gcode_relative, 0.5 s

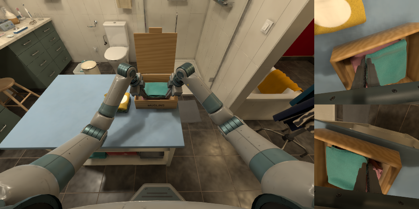R 695 -72 54, 28 25 -93, -95 -8 -30, 4. L 695 80 55, 27 -24 -93, 95 -8 30, 5. Base. Head 0 50. Camera 134 0 637, 64 0 -77, 0 -100 0

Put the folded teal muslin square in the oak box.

T1 G91 G1 X0.1 Y-0.2 Z0.1 A0.0 B0.0 C0.0 S15.1
T2 G91 G1 X-0.9 Y-0.2 Z-0.2 A0.0 B0.0 C0.0 S19.9
